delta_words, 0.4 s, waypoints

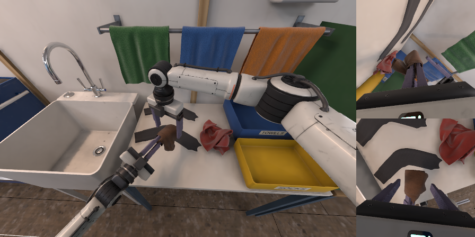R -44 411 341, 2 100 3, 84 0 -54, 104. L -76 439 314, 56 0 83, -64 -64 42, 8. Base. Head 0 45. Camera 1359, 0 71 71, 100 0 0

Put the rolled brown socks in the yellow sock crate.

R left 1 down 37 away 1 tipaway 0 L right 0 close 1 B500500500 E501500
